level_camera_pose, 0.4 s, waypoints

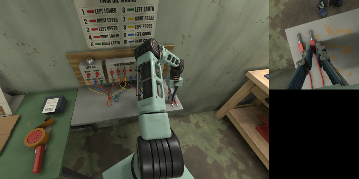R 280 721 550, 3 96 -29, -99 -1 -16, 12. Camera 748, 0 74 67, 100 0 0
R570680387503596471401499484012

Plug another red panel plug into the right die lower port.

R569665390513596475413499451000
